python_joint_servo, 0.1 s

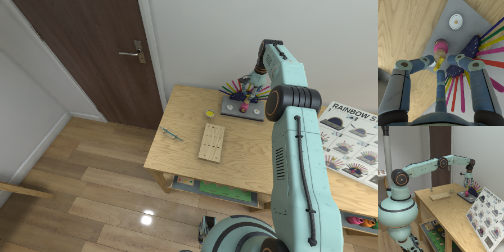R joints -2 68 30 0 81 2, 690 22 153, -6 0 -100, 100 0 -6, 30, tips 0 -23 147, 20 12 147, -20 11 146. Torso joints 317. Base. Head 12 57. Camera 37 225 756, 53 11 -84, 21 -98 0
arm.servo_j([-0.029, 1.186, 0.527, 0.003, 1.410, 0.032])
arm.gripper.move(0.030)
arm.move_thumb(0.000, -0.023, 0.147)
arm.move_index(0.020, 0.012, 0.147)
arm.move_middle(-0.020, 0.011, 0.146)
torso.move(0.317)
base.move(0.000, 0.000, 0.000)
head.move(0.211, 0.995)

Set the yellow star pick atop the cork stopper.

arm.servo_j([-0.029, 1.173, 0.488, 0.003, 1.461, 0.033])
arm.gripper.move(0.039)
arm.move_thumb(0.000, -0.029, 0.147)
arm.move_index(0.025, 0.015, 0.147)
arm.move_middle(-0.025, 0.015, 0.147)
head.move(0.209, 0.993)
